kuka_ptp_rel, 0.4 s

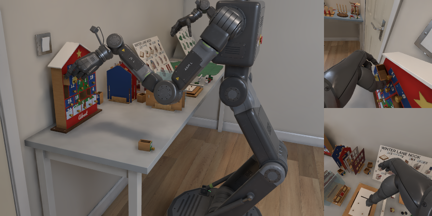R joints 3 61 34 99 90 -89 11, 382 -461 337, 0 50 -86, 100 0 0, 96, tips 15 -12 123, 21 106 124, 4 106 125, -13 107 122, -28 104 102. L joints 32 12 -9 96 -27 -88 105, 601 339 247, 73 -1 -68, 0 -100 1, 30, tips 15 -16 124, 15 -76 125, 6 -45 63, -10 -43 55, -22 -42 51. Torso joints 375. Base. Camera -179 1388 587, 32 -88 -35, -94 -35 3

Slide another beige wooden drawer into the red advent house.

R: PTP_REL {A1 -0.03, A2 -0.01, A3 0.05, A4 0.05, A5 0.00, A6 -0.02, A7 0.02}
L: PTP_REL {A1 1.31, A2 -0.38, A3 -0.11, A4 -2.26, A5 -0.19, A6 0.89, A7 0.19}
L: GRIP(33.3)
L: SET_thumb({thumb_x -1.9, thumb_y 23.4, thumb_z 4.1})
L: SET_index({index_x -2.2, index_y -22.9, index_z 4.3})
